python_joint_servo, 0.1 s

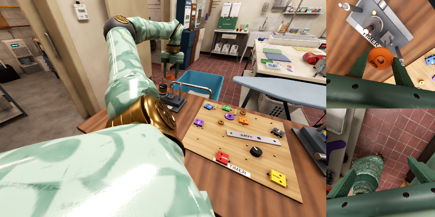R joints 115 60 -95 114 -118 116 -165, 444 -281 175, 0 0 -100, 0 -100 0, 110. L joints 45 118 -53 73 -99 107 11, 212 722 198, -6 -3 -100, 99 -11 -6, 51. Torso joints 289. Base. Head 83 38. Camera 96 86 476, 9 78 -62, 99 -12 0
right.servo_j([2.006, 1.047, -1.656, 1.993, -2.061, 2.028, -2.871])
right.gripper.move(0.110)
left.servo_j([0.793, 2.067, -0.931, 1.273, -1.734, 1.872, 0.190])
left.gripper.move(0.051)
torso.move(0.289)
base.move(0.000, 0.000, 0.000)
head.move(1.452, 0.670)

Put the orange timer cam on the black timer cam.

right.servo_j([2.007, 1.046, -1.657, 1.991, -2.062, 2.029, -2.873])
left.servo_j([0.873, 2.056, -1.026, 1.126, -1.705, 1.829, 0.162])
left.gripper.move(0.047)
head.move(1.451, 0.670)
